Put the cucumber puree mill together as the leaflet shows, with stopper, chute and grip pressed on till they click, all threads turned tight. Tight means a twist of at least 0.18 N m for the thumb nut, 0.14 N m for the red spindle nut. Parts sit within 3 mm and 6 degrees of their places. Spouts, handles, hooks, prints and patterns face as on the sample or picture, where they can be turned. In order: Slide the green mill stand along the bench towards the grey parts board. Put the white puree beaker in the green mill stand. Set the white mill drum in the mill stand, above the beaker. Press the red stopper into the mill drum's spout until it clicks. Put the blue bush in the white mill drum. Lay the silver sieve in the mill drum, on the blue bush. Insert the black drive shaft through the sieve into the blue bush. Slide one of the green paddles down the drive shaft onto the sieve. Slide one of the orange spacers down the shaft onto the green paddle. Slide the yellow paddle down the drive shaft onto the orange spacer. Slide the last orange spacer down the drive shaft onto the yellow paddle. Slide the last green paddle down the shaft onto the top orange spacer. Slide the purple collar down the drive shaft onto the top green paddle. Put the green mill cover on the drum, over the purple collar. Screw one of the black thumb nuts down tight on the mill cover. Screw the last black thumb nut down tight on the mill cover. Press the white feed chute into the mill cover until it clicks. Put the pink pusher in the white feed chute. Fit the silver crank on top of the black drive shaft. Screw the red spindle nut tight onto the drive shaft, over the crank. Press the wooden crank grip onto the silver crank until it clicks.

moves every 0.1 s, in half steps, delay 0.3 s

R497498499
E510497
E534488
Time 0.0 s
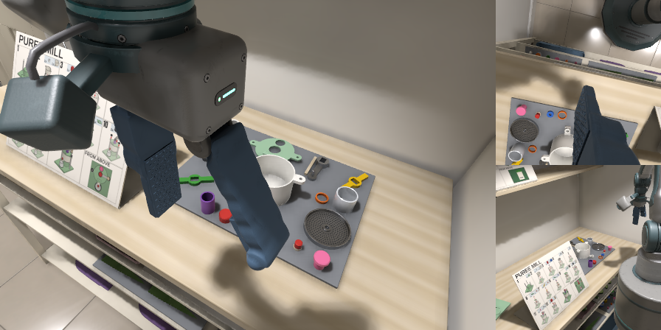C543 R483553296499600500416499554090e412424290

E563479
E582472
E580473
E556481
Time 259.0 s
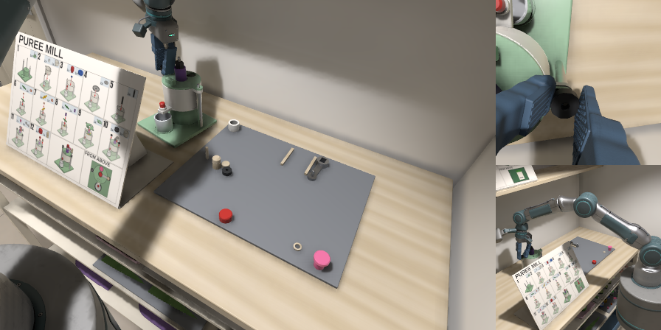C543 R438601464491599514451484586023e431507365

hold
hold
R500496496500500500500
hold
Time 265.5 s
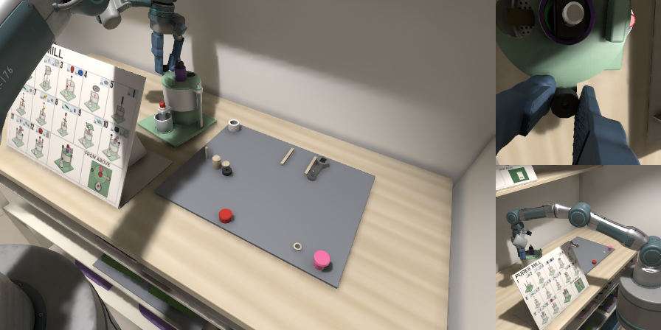C543 R437601459485599492411483458023e433520371

R508498515502616502500
R512498515503616501500
R513498511503612501500
R513498507503586500500
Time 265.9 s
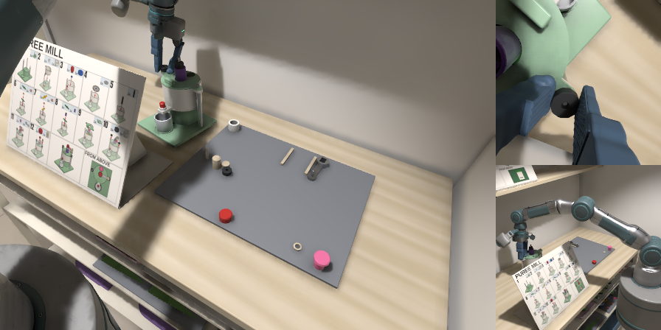C543 R436601462484599506409483539023e433512367

R512498504503558500500
R511498501502544501500
R511498500502542501500
R501496496500498500500
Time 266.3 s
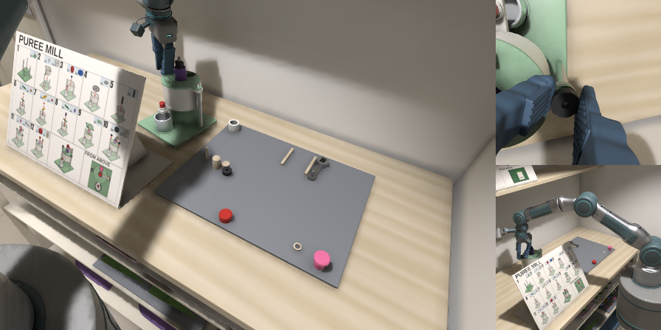C543 R438601464491599514448484584023e431507365

hold
hold
hold
hold
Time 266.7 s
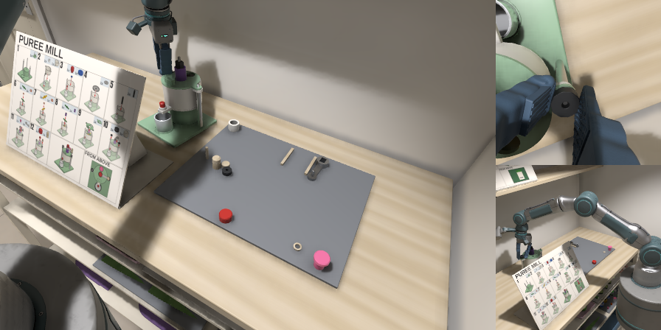C543 R438601464492599514455484588023e431507365

R503496497502514501500
R505496498502528501500
R505496497502524501500
hold
hold
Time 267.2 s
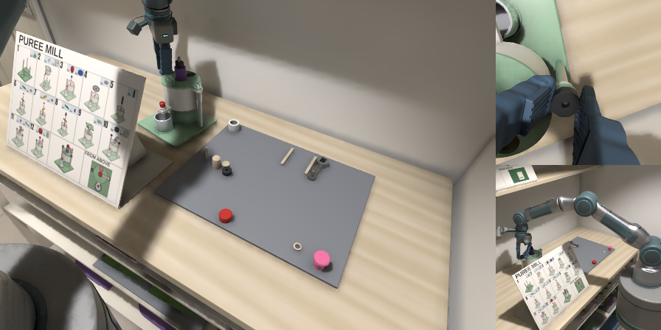C543 R438601464494599514462484591023e430506364

R501496496502502500510
R501496496502502500507
hold
hold
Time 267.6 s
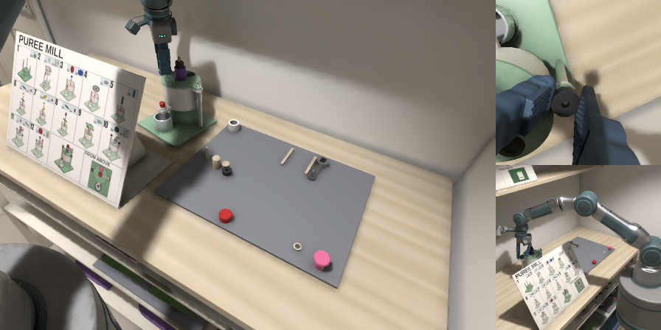C543 R438601464494599515466484593024e430506364

R499500494500492500500
R495496493500454500500
R490492492500414500500
R488492487502392501500
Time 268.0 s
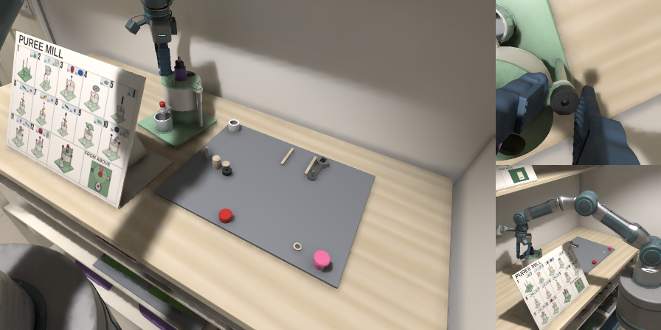C543 R438600464494599516464483592030e430506364

R489492482502388501500
R493496483500388503500
R497498482500388503500
R500500480498390501500
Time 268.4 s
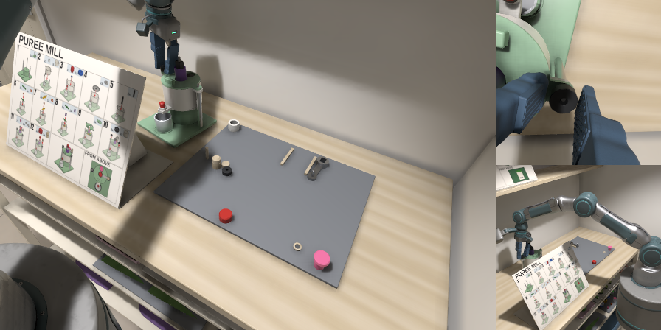C543 R436599463485599509413483546030e432509366

R501498479500390500500
R504498482500388500500
R509496483498388500500
R512496486498390499500
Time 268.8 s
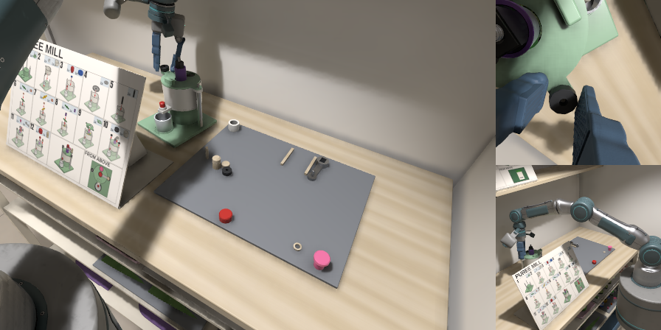C543 R436599460483598495407482468030e433517370

R515498486498390499500
R513498487499390499500
R514498491499390498500
R516498496500388500500
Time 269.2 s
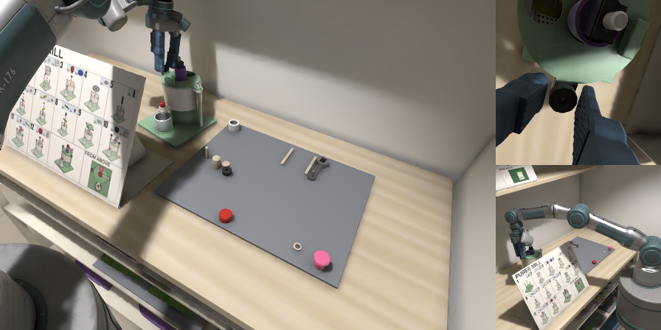C543 R438599457492598484461482410030e431525373

R518496497500388500500
R516496501500390498500
R511496505501390498500
R506498510501388498500
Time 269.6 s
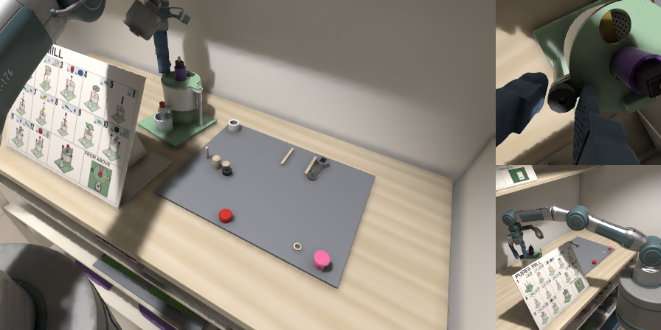C543 R442599457506598483540482410030e428524373

R504500511501396498500
R501500504502436499500
R502498499502476499484
hold
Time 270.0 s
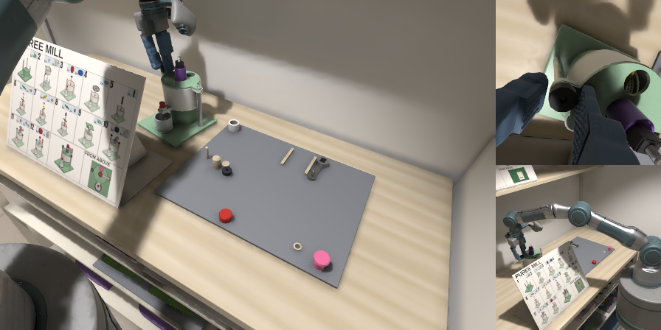C543 R443600460516598493592482466030e426516371

hold
hold
hold
hold
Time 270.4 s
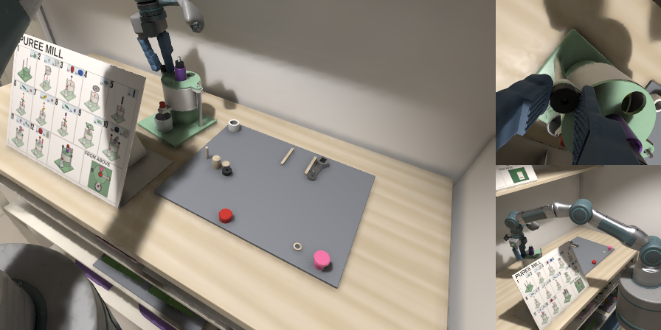C543 R443600460517598495595482476024e425515370

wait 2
R499494494500516500500
R499494494500530500500
R501494493500522500500
R502496495
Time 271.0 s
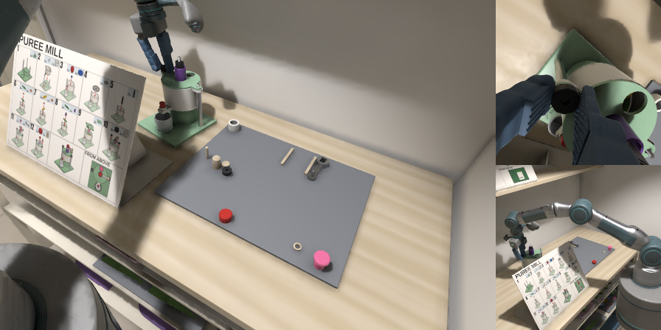C543 R443600460517598494594482472024e425515370

hold
hold
R501496495499502498510
R501496495499502498507
hold
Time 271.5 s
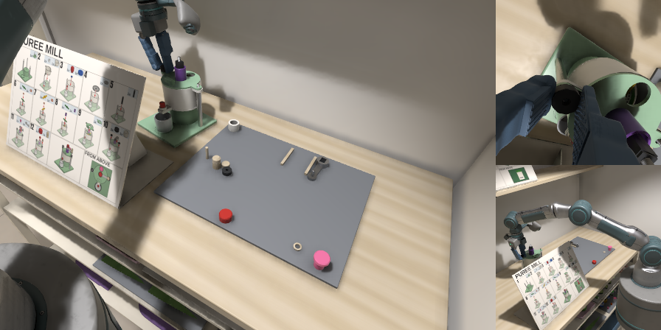C543 R443600460516598493591482463023e425516371

hold
hold
hold
hold
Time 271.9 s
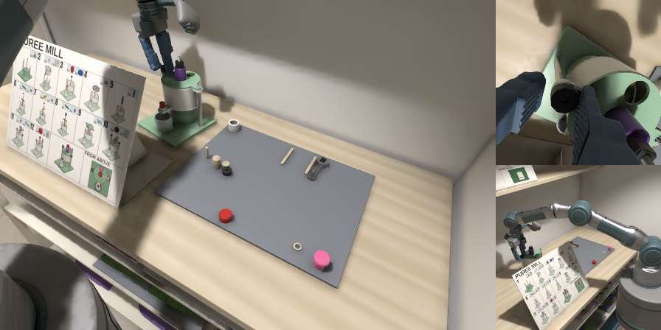C543 R443600459517598492591482462030e425517371

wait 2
R501498497503500501484
hold
R501498497500500500500
hold
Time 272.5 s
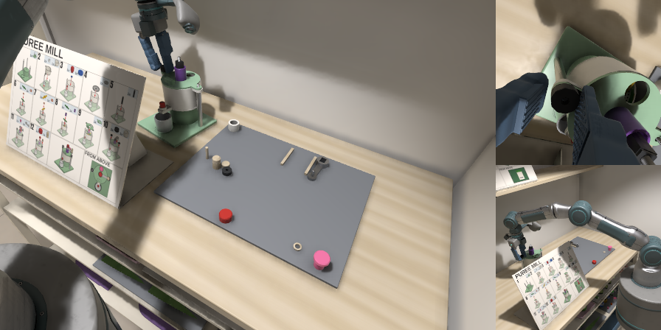C543 R443600460517598492591481463030e425517371

R501498494500508500500
R501498494500518500500
R500498493500526500500
R500498493500528500500
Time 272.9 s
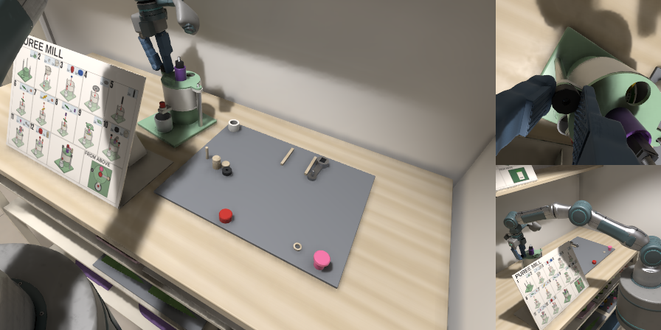C543 R443600460517598492591482462023e425517371

R501498494500518500500
hold
R502498496502504499500
hold
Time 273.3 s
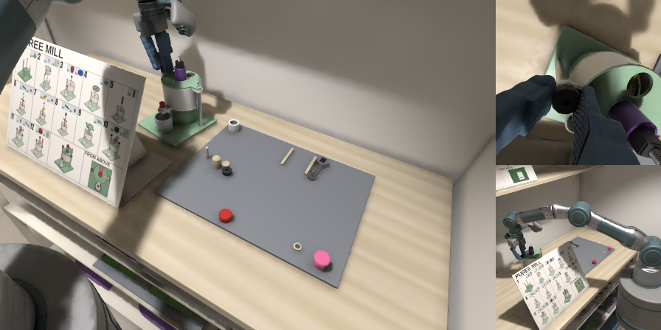C543 R443600459515598490583482448023e426519372

hold
R500498494500518500500
R499498493500532500500
R502498493500526500500
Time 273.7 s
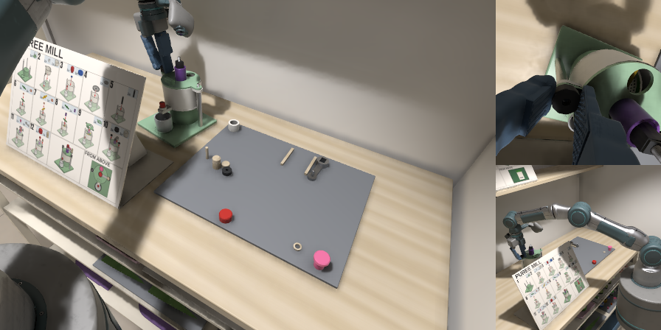C543 R443600459515598490583482447023e426519372

hold
hold
R502498494500502497510
R502498494500502497507
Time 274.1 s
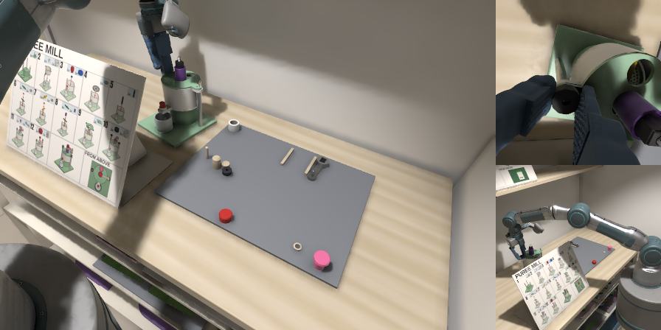C543 R442600459513598488575482436023e426521372

hold
hold
hold
R500496497
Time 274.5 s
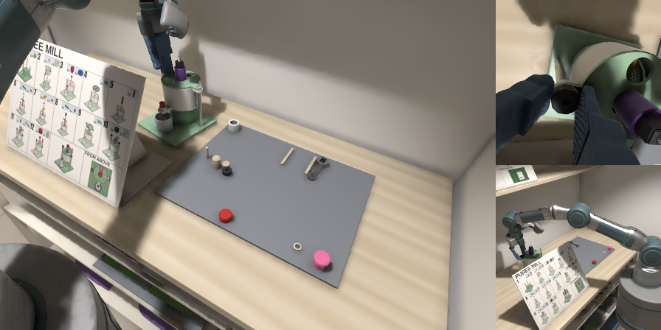C543 R443600459513598488574482435033e426521372

hold
hold
hold
hold
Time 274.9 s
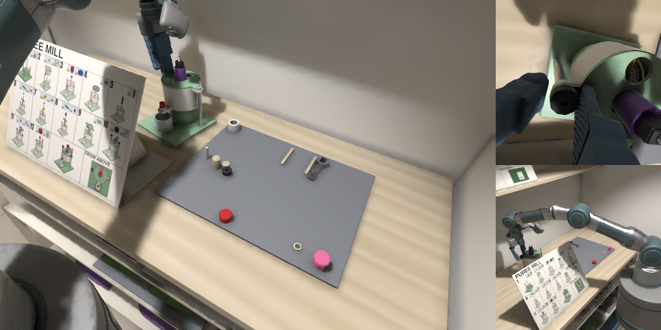C543 R443600459514598487573481435030e426521373

hold
R502486494
R504474493
R502456488502502501500
R498446480502506501503
R494454457502518501500
R491472431502530501500
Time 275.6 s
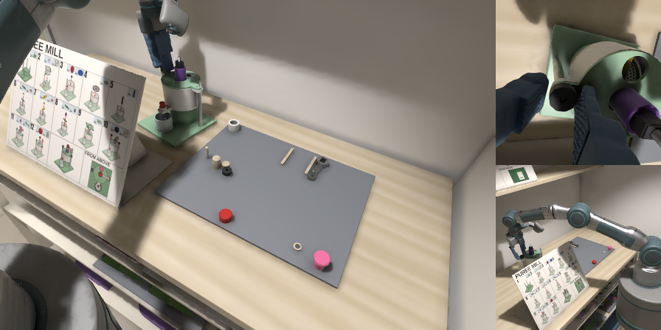C543 R443597458514598487573481435030e426518371

R494484406503542502500
R502488394504550505500
R516490390504556505500
R530492395505560504500
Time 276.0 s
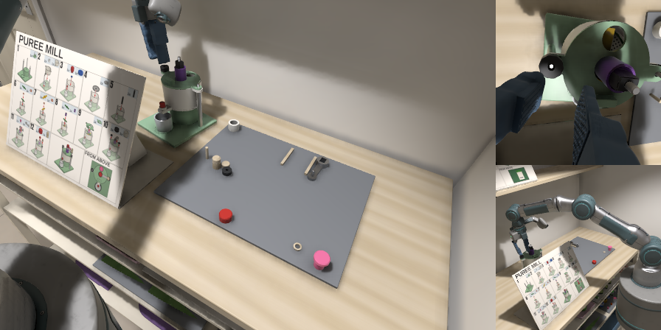C543 R441589448511599487562483423033e426501361

R547492402505562504500
R559492406503562503500
R569492415504562500500
R576494422504562500500
